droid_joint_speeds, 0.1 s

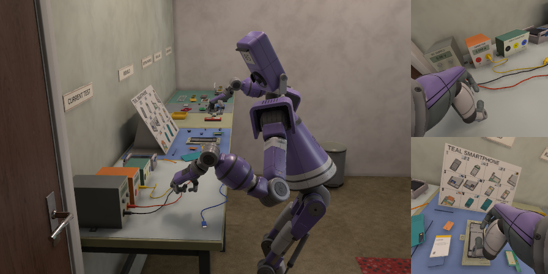R joints 133 98 -98 117 -93 62 -144, 431 -390 1101, 5 29 -95, 98 -18 0, 12, tips 17 28 107, 17 66 108, 6 43 74, -10 40 66. L joints 11 44 46 115 67 -91 7, 373 449 1001, 4 -28 -96, -99 -17 0, 13, tips 17 -27 106, 18 -66 108, 6 -44 74, -10 -40 67. Torso joints 463. Base. Camera -41 1815 1667, 22 -93 -29, -97 -23 -2

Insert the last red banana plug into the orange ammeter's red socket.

[0.00, 0.00, 0.00, 0.01, -0.01, 0.00, 0.01, 0.88, 0.000, 0.000, 0.000, 0.000, 0.000, 0.000, 0.000, 0.000, 0.000, 0.000, 0.000, 0.000, 0.00, 0.00, 0.00, -0.01, 0.00, 0.00, -0.01, 0.87, 0.000, 0.000, 0.000, 0.000, 0.000, 0.000, 0.000, 0.000, 0.000, 0.000, 0.000, 0.000, 0.000, 0.005, -0.143, -0.10]
